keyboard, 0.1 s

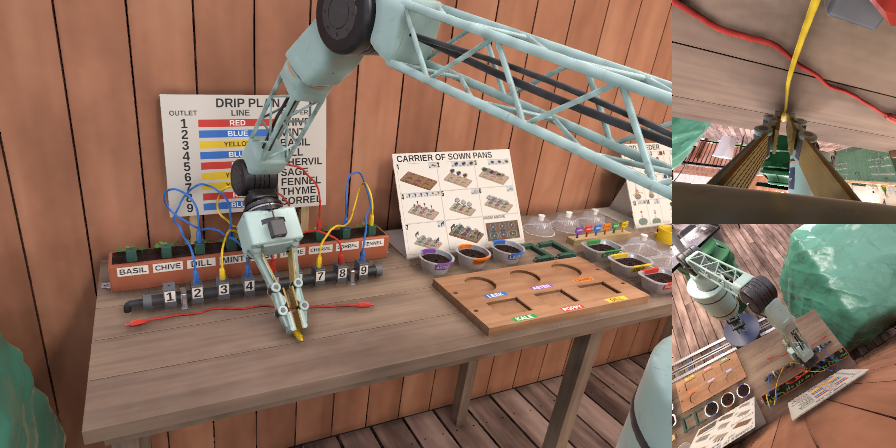R -52 572 846, 34 70 -63, 88 0 47, 11. Base. Camera 602, 2 38 92, 100 -6 0

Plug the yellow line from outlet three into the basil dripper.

> a8 r12 w1 i2 q1 x11
